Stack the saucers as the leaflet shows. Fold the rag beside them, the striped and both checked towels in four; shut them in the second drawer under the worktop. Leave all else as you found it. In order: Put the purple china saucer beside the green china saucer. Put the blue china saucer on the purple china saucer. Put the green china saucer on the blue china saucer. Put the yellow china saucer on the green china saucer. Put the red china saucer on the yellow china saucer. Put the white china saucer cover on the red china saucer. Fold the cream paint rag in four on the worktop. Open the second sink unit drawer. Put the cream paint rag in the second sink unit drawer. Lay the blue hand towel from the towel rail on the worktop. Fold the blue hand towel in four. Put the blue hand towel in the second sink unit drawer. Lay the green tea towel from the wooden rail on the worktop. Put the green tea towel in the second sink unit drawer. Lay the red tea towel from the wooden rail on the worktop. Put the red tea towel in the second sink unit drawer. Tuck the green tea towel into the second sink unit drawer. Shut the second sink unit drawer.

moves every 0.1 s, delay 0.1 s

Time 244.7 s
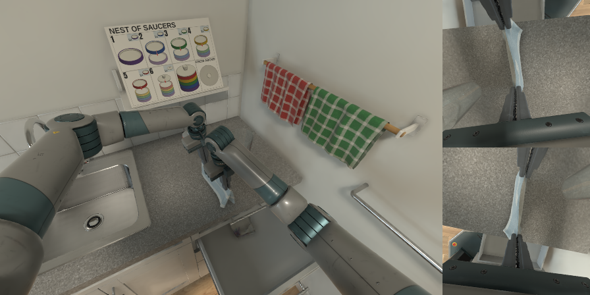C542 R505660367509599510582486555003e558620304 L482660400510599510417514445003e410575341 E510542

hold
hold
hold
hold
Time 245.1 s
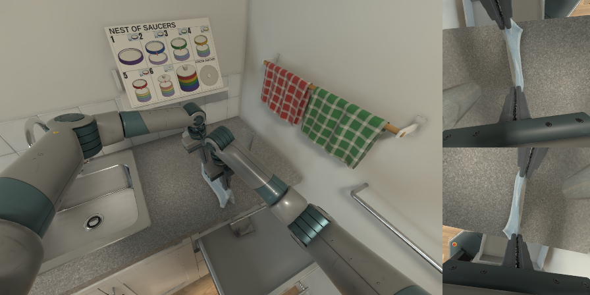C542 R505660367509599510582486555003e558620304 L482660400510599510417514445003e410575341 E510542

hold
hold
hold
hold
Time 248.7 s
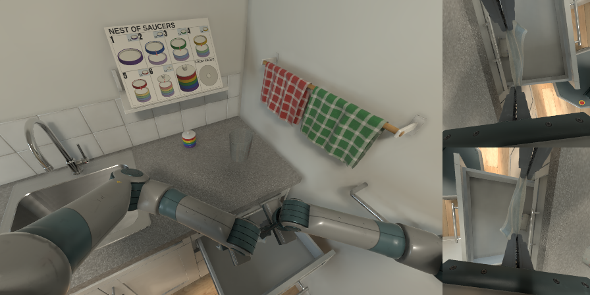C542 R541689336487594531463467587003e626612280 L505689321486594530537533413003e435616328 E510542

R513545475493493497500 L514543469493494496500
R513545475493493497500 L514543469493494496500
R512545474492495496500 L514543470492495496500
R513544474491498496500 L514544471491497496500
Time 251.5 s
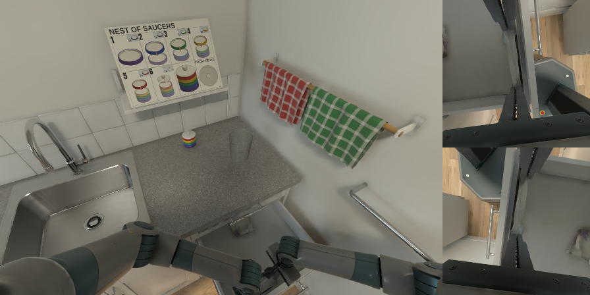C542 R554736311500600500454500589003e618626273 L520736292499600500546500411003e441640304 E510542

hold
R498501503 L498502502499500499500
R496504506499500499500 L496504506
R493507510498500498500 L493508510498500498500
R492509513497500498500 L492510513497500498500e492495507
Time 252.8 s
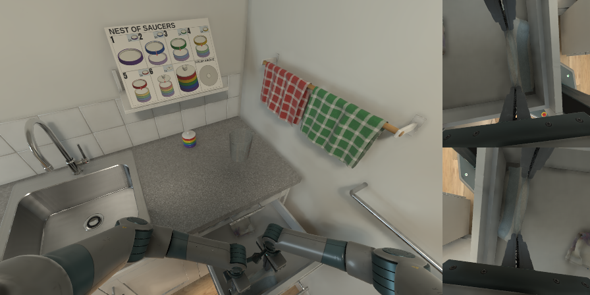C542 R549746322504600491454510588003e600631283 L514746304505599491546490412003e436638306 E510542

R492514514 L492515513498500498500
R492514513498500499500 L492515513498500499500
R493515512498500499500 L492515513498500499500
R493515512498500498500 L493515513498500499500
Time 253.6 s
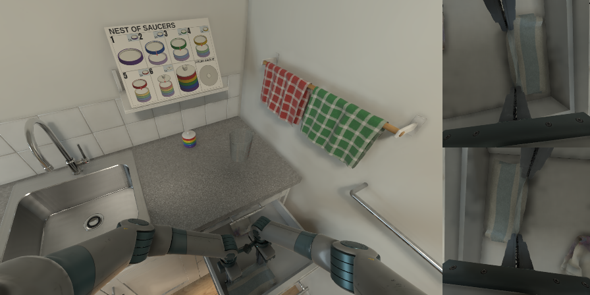C542 R544757331507599486454516587003e578634288 L509757313508599486546484412003e438639305 E510542

R495510508 L495510508
R496507506499500499500 L496508506499500499500
hold
R499501501 L499502501
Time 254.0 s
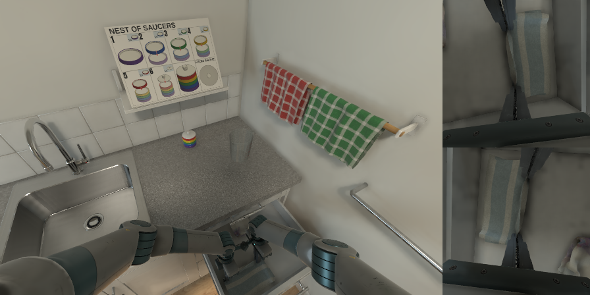C542 R542760333507598484454517587003e568635289 L508760315508598484545482413003e440640305 E510542

hold
R501499499
L500499499
hold
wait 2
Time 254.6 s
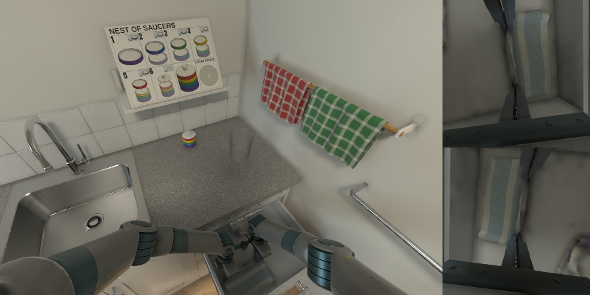C542 R543760334508598484454517587003e567635290 L508760315509598484545482413003e440640305 E510542

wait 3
R501498498500500500510 L500499499500500500510
hold
hold
R500499499
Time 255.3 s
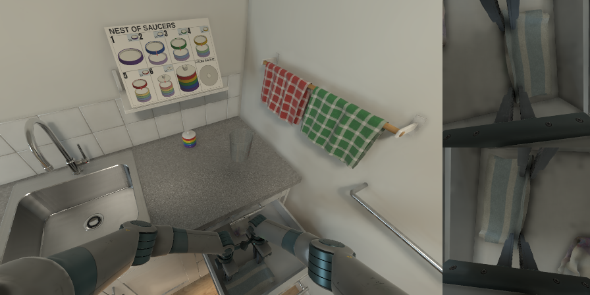C542 R543760333508598484454517587013e568635289 L508760315508598484545482413013e440640305 E510542

R500499499500500500513 L500499499500500500513
hold
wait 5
L501499499
hold
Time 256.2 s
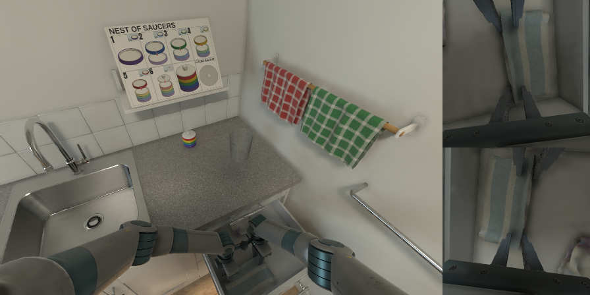C542 R543760333508598484454518587026e567635289 L508760315508598484545482413026e440640305 E510542

hold
hold
R497495505504500501500 L496496505504499502500
R494491512509500503500 L493492511508499504500
R493484518513500505500 L489484517512500507500e493491511
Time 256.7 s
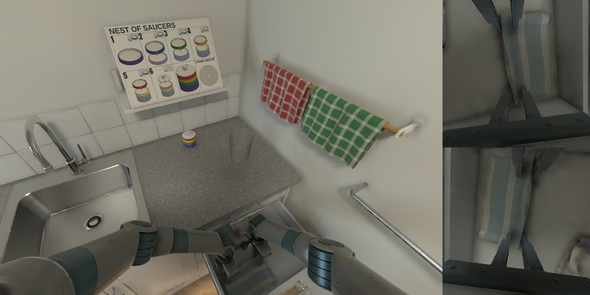C542 R542760334507599486454516588026e570635289 L507760316508599486546484413026e439639305 E510542

R492477519514500507500e545491499 L488478518514500508500e491489513
R495470516514500507500e549488499 L489471515514500507500e488488514
R498466511512500507500 L491467508513500506500
R501464506511500507500 L492464502511500506500
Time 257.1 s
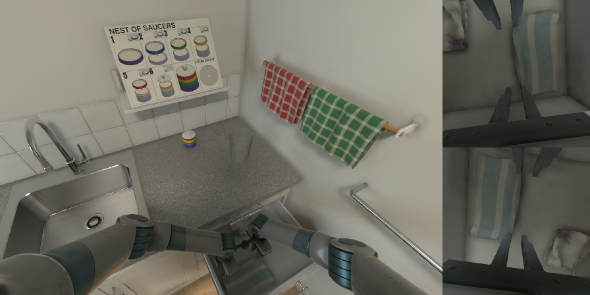C542 R540752340501600502454499589026e586632289 L504753321500600501546501411026e435636309 E510542

R504462504510500506500 L492462499511500506500
R505464502509500506500 L493464497509500505500
R505468502508500505500 L494468496508500505500
R504474501506500504500 L495474497507500504500
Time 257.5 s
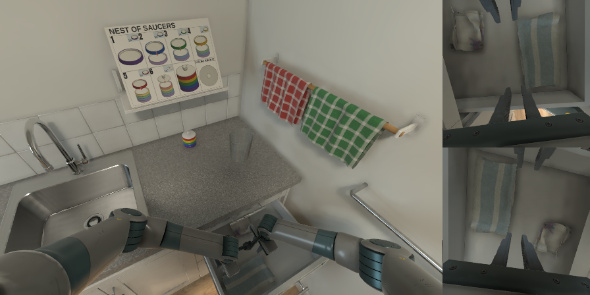C542 R541741342494599514454485588026e601628285 L501741322494599513546514412026e430633312 E510542

R503480501505500503500 L497480497505500503500
R502487500 L497488499
L498494499
hold
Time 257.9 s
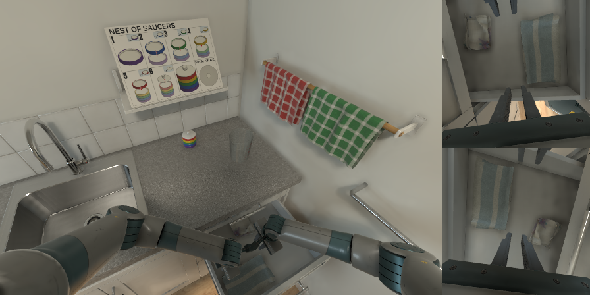C542 R542735343491598519455479587026e606626284 L500735321491598518546521413026e429633312 E510542

hold
L500499499501500500500
hold
hold
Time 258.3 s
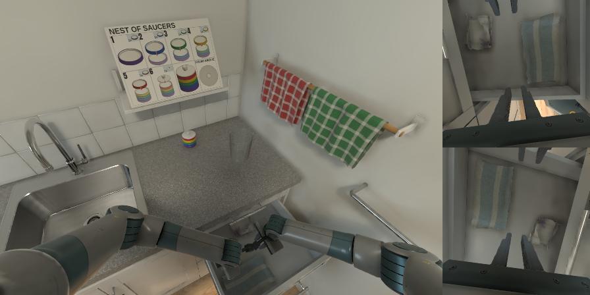C542 R542734343491598519455479587026e606626284 L500734321491598519546521414026e430633312 E510542

hold
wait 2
R499500500
hold
hold
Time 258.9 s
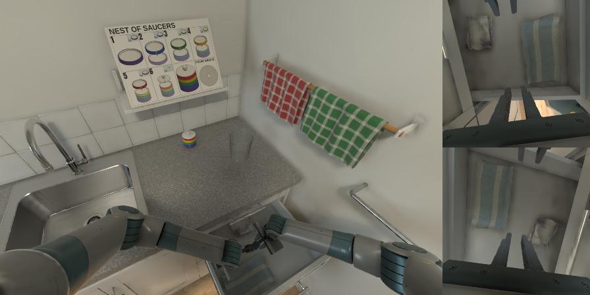C542 R542735343491598519455479587026e606626284 L500734321491598519545521414026e430633312 E510542

hold
R499487501504501501500 L496487503503501502500e500493507
R498474503507502503500 L492473507507503504500e498489512
R497458505512504505500 L489455511512505506500e495484516
R497447506515505507500 L486445514515506507500e495482518
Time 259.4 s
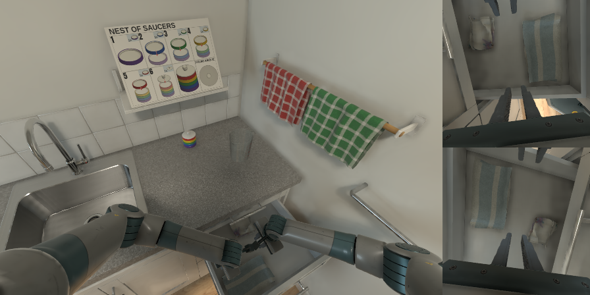C542 R542730344490597524457474586026e611625281 L499730322489597524543526414026e429630315 E510542

R496440507517506508500 L484437516517506508500e496480519
R496437509517506508500 L483435517518506508500e498479519
R495437510518506508500 L483435520518507508500e498478519
R494437513517507508500 L482437523517507508500e497475520
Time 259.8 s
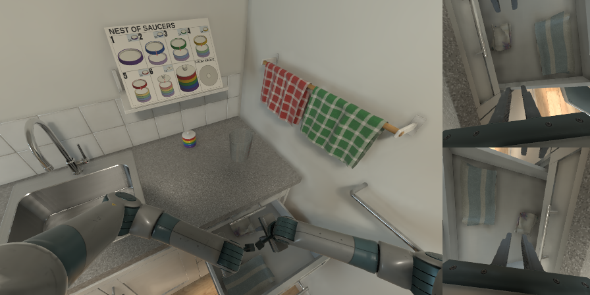C542 R541711347484589542465455582026e621623274 L494709328484589542534545418026e427623321 E510542

R493439516515508506500 L482440530515508506500e491470522
R492440521512510504500 L481444535512509505500e483465523
R490442524510511503500 L480447540509510503500e476460523
R489443527509512502500 L479449542508510503500e472457521
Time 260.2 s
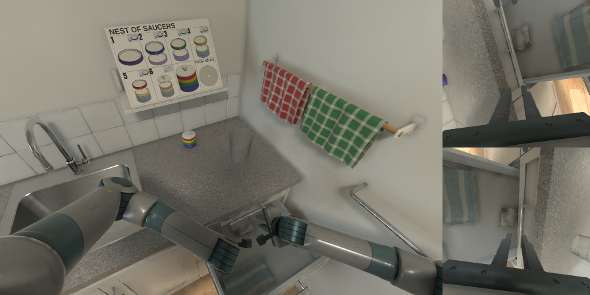C542 R539691352483580557476440577026e623622273 L488690338483580558523560423026e421613329 E510542

R489444528509512502500 L480450543508510502500e469455519
R490444528509512501500 L482450543508510502500e469455516
R496445527508512501500 L485450542507510502500e470455514
R501445527507511501500 L490450542507510502500e473456512
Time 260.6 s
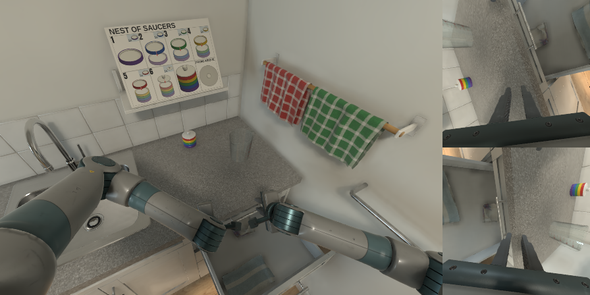C542 R536673361490574566488433573026e618621279 L482674352489574566513567427026e412598334 E510542

R509447526505510501500 L499450541505510501500e480455512
R515447526504509500500 L508450541504509500500e488456512
R521448525503509500500 L516449540503508500500
R523448525502509500500 L520449540502508500500
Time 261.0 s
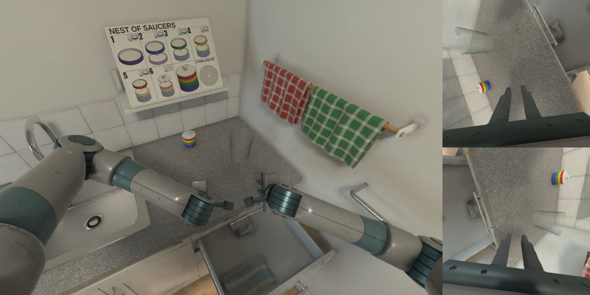C542 R539655371497570571496429570026e617616286 L482658366496570571504571430026e407583338 E510542

R524447524502508500500 L522450539502508500500
R524448524502508500500 L523450539502508500500
R524448524502508499500 L522450538502508500500e502462508
R525448524502509499500 L523449538502508499500e504462507
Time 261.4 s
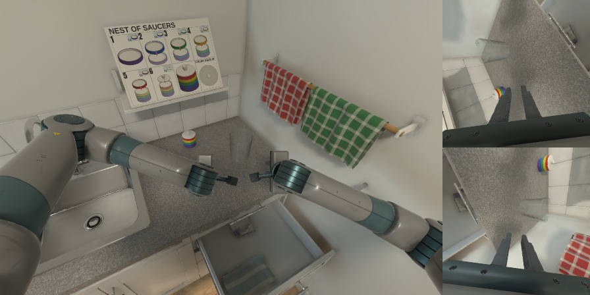C542 R547638379503568573503427568026e618608291 L489642379502569572498572431026e407571341 E510542

R523447523502509500500 L523449538502508499500e503463506
R522447521501508500503 L522449537502508499500e504464505
R517445516502506500500 L520448533502507500500
R512443510502504499505 L517444528502506500505
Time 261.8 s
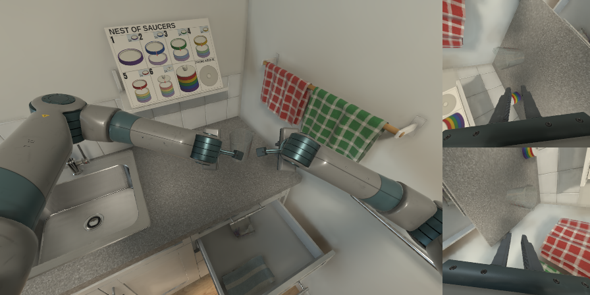C542 R554622387511567573509426567029e618599297 L496626392509568573492574433026e408559343 E510542

R506441504 L512440518502505500500
R503439500502501499504 L506437508502503499504
R501437497502501500500 L502434501502501499500e496462497
R499437496502501500504 L500433498502500499504
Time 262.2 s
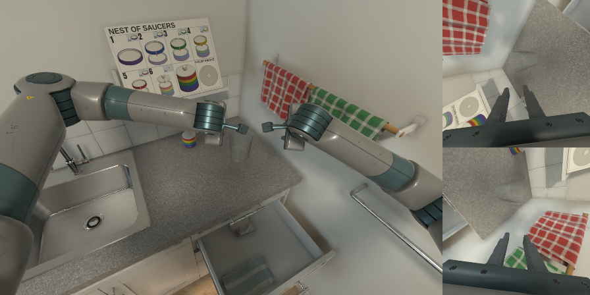C542 R557602388513566574510425565036e618589303 L500606398512566574489575435035e407547342 E510542

R499437496502500500500 L500432496503500500500
R499438497502500499503 L500432496503500500504
R500438497502500499500e496460514 L500433496
R500439496502500499503e500455511 L499433496502500500503
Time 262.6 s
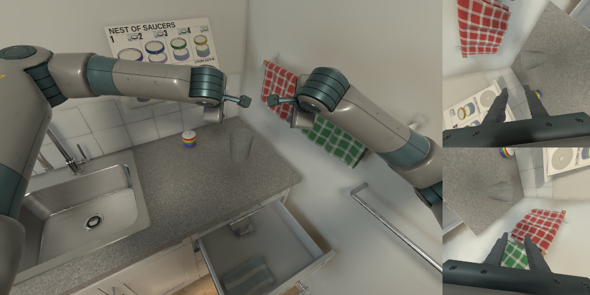C542 R557582388513564576510423563043e616577308 L500584398513564576489577437043e407534340 E510542

R500442496502500500500e505446507 L499438496502500500500
R500448496502500500500e508443503 L499444495e501469492
R500457496e508453500 L500454496502500499500
R500467497501500500500e505462499 L500464497
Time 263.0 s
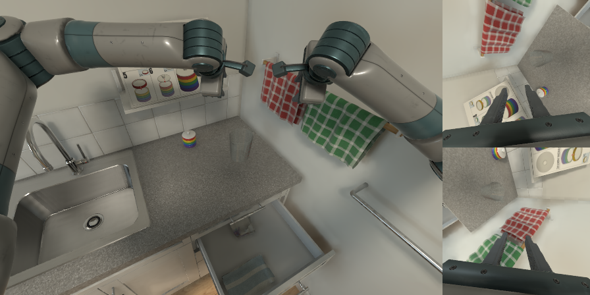C542 R557563387514562577510422561046e618559310 L500564397513563577489578438046e406523338 E510542

R500480498501500500500e503477499 L500478498
hold
hold
hold
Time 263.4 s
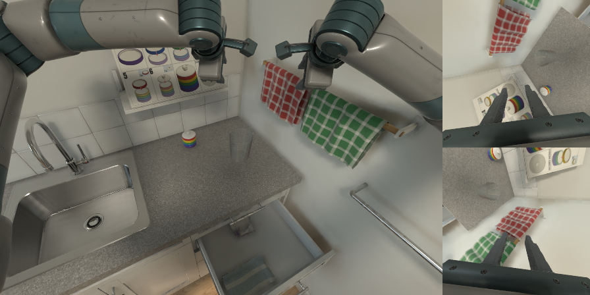C542 R557557387514562578510421561046e619553309 L500557397513562578490579439046e406521337 E510542

hold
hold
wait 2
R500499497 L500499498
hold
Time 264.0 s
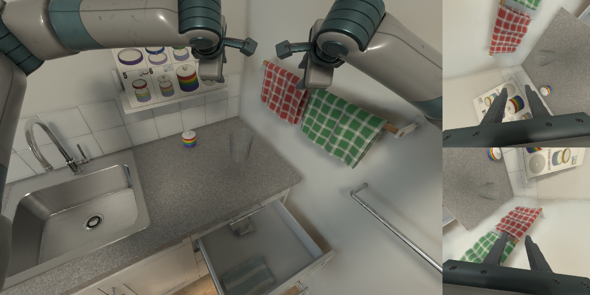C542 R557557387514561578510421561046e619553309 L500557397514561578490579439046e406521337 E510542

hold
L500499497
hold
hold
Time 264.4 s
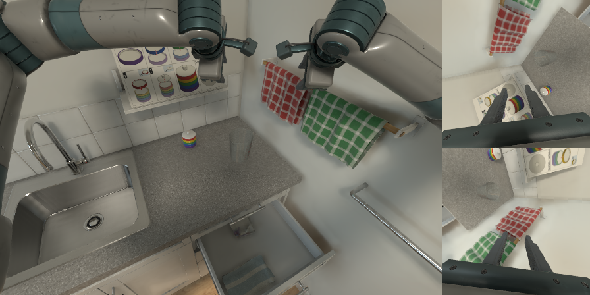C542 R557557386514561578510421561046e619553309 L500557396514562578490579439046e406521337 E510542

hold
B500502497
B499508488
R499498499 L499499499 B498517475
B498527461
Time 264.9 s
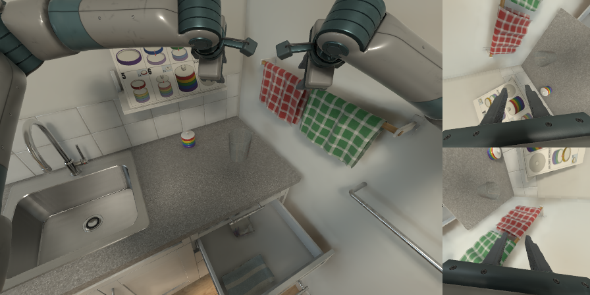C542 R557557386514562578510421561046e618553307 L500557396513562578489579439046e406521338 E510542

B498535449
B497541440
B497545432
B498549427
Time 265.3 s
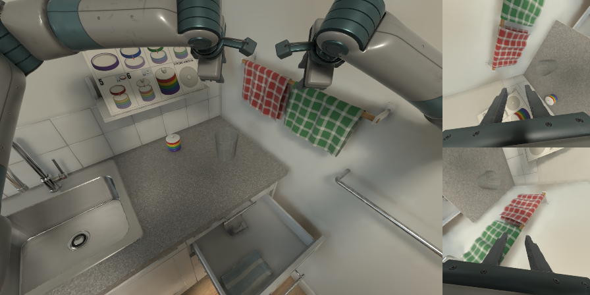C542 R556557387514561578510421561046e619553306 L499557397513562578490579439046e407521339 E510542

B498551425
B498550425
B498547428
B498543434
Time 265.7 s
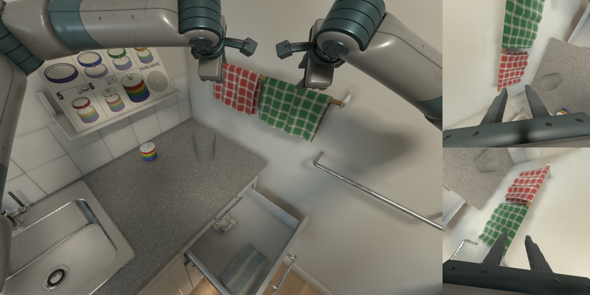C542 R557557387514561578510421561046e619553306 L500557397514562578490579439046e407521339 E510542

B498538443
B498532453
B498524465
B499514478
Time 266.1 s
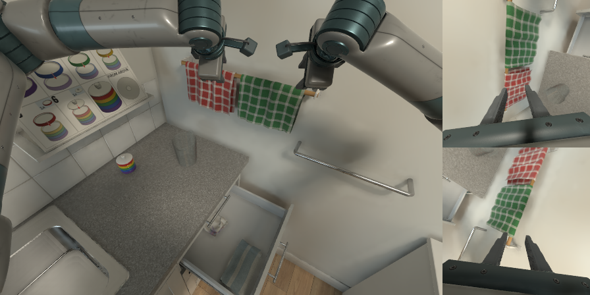C542 R557557387514561578510421561046e620553308 L500557397514562578490579439046e407521338 E510542

hold
hold
hold
hold
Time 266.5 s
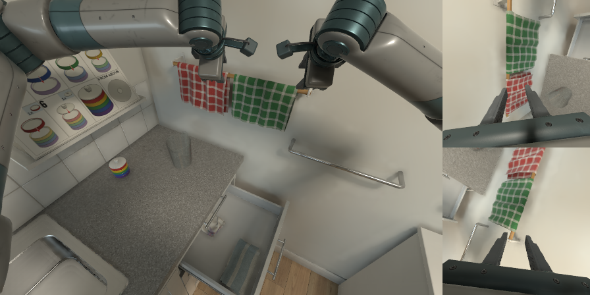C542 R557557387514562578510421561046e619553309 L500557397513562578490579439046e406521337 E510542

hold
hold
hold
hold
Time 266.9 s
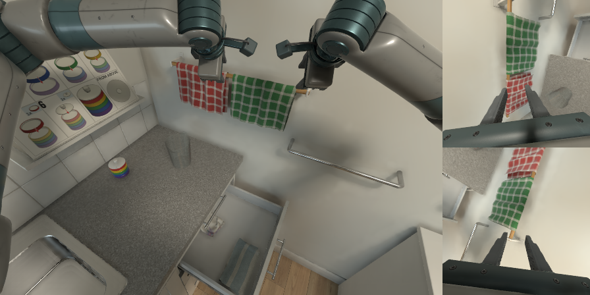C542 R557557387514561578510421561046e619553309 L500557397514561578490579439046e406521337 E510542

hold
R501500499 L501499500
R501502503497502501500e496497503 L504502506497502501500e501501501
R501505508494505502503e492491505 L508505515494505502503e507505504
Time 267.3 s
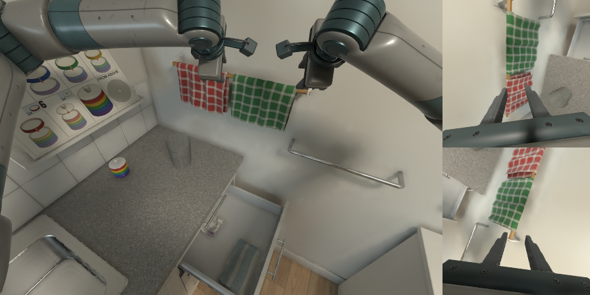C542 R557557387514562578510421561046e619553309 L500557397514562578489579439046e406521337 E510542

R501508514491508504500e486482508 L512508526491508503500
R501511519488510505500e484479509 L516511534488510504500
R502512522487511505500e478480512 L518512539487511505500
R502513522486512505500e475481513 L519512540486512505500
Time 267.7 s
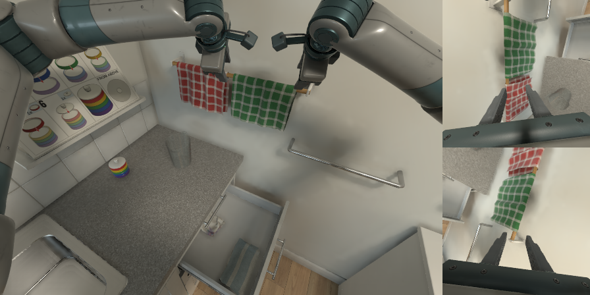C542 R557560392518570569519429568049e614546312 L504560406517571569481571432049e412522339 E510542

R502513521486512505500 L519512539486513505500
R502512520486512505500 L518512538486513504500
R502511518487511505500 L517511536488511504500
R501510516489510505500 L515510532489510504500
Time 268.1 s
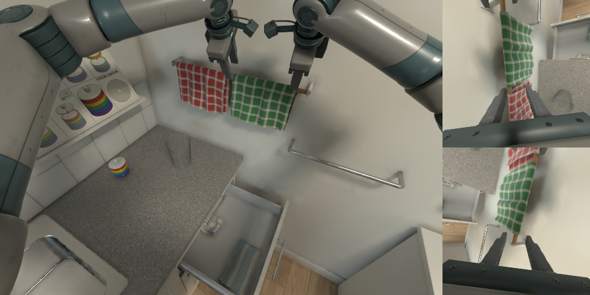C542 R558565399522582553533442575049e604542316 L510565419521582553467557425049e424525343 E510542

R501508513491508504500 L513508525492508503500
R501505510493506503500 L510505519494506502500
R500502505496504501500 L506503510497504501500
R499500501
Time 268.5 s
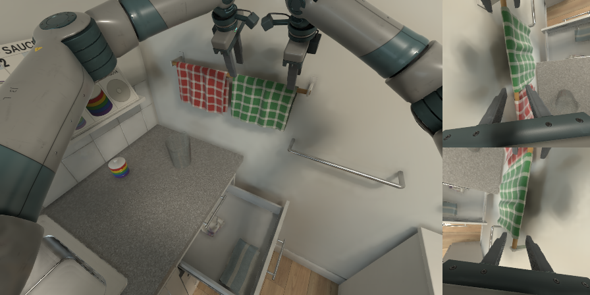C542 R558568404522588542542453578049e597541319 L514568428523588542458548423049e437527344 E510542

hold
L499499498500500500500
hold
hold
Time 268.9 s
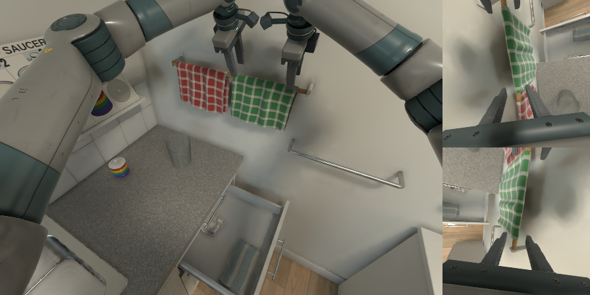C542 R558568405523588541543453577049e597541320 L515568429523588541457547423049e438527344 E510542

L500499499
hold
hold
R500502499 L500502499
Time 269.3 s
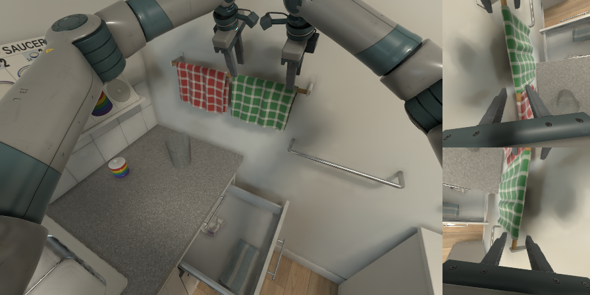C542 R558568405523588541543453577049e597541319 L515568429523588541457547423049e437527344 E510542

R501505501 L501506501
R502510504 L502512503
R503513506 L504515505
R503515507 L504517505501499500500
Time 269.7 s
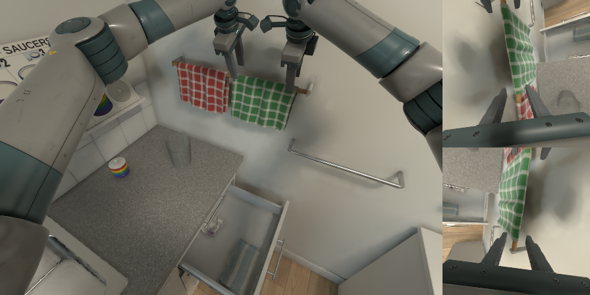C542 R559571406523588541543453577049e597542320 L515571430523588541457547423049e439529345 E510542

R504516507 L504517506
R504516506 L504517506
R504515506 L504516505e515508503
R503512504 L504514504
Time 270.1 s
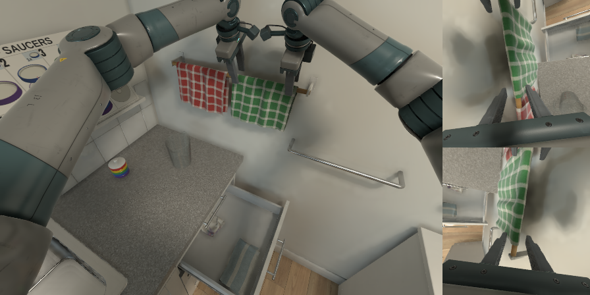C542 R560576409523588541543453577049e597545320 L517577433523588541458547423049e441532345 E510542

R502509503 L503510503
hold
hold
R500500499
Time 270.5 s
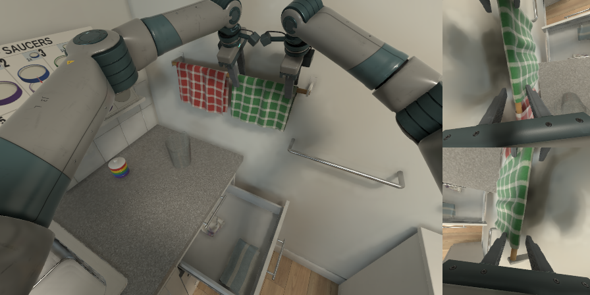C542 R560579410523588541543453577049e597547320 L517580434523588542458547423049e442533346 E510542

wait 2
R500499498
R500499498500500501496 L500499498500500500496
hold
R500499498501500500496 L500499498500500500496
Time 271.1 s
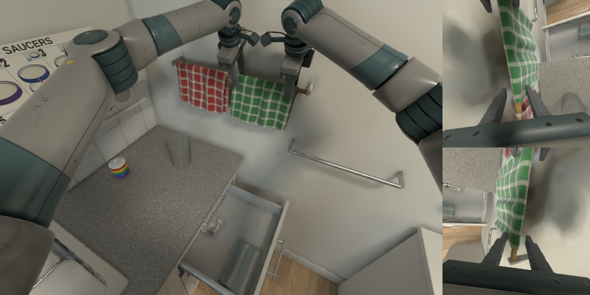C542 R561579410523588541543453577045e597547320 L517580434523588542458547423045e442533346 E510542

hold
R500499498500500500496 L499499498500500500496
R499499498500500500500
R499498499500500500496 L499499498500500500496
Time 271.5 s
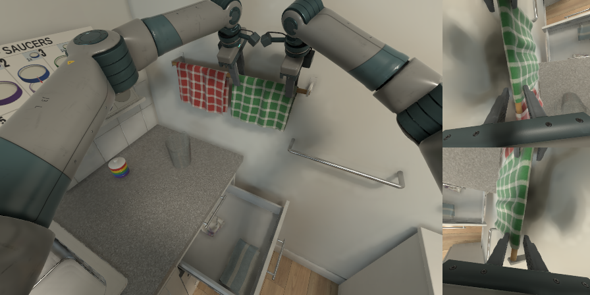C542 R561579410523588541543453577037e597547320 L517580434523588541457547423038e442533346 E510542

hold
R500499498500500500496 L500499498500500500496
R500499498
R500499498500500500496 L500499498500500500496
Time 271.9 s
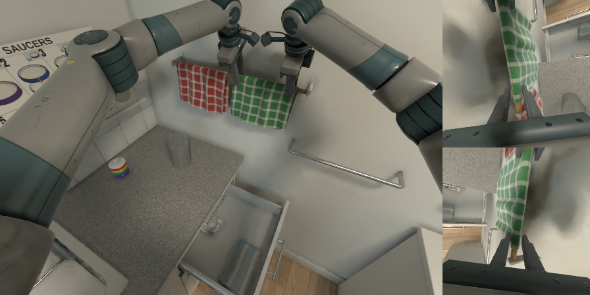C542 R560579410523588541543453577029e597547320 L517580434523588541457547423030e442533346 E510542

hold
R500499498500500500496 L499499498500500500496
hold
R500499498500500500496 L499498498500500500496
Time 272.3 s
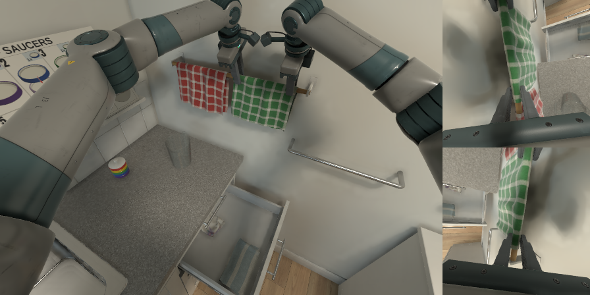C542 R560579410523588541543453577022e597547320 L517580434523588541457547423022e442533346 E510542

hold
L500499498500500500496
hold
R500499499500500500496 L500499498501500500496
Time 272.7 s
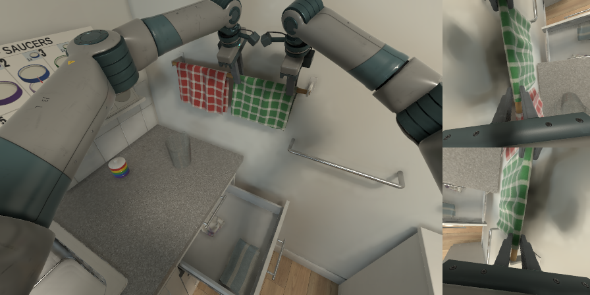C542 R561579410523588541543453577020e597547320 L517580434523588541458547423019e442533346 E510542

hold
hold
hold
hold
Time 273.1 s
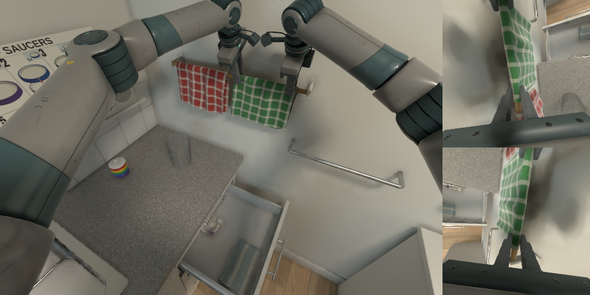C542 R561579410523588541542453578020e597547320 L517580434523588542458548423019e442533346 E510542

R500498498501501500500 L499498497499501501500
R499496498 L499497496
R499495497 L499496496
R498494496 L498495495500501500506
R498493496501500500506 L498494495
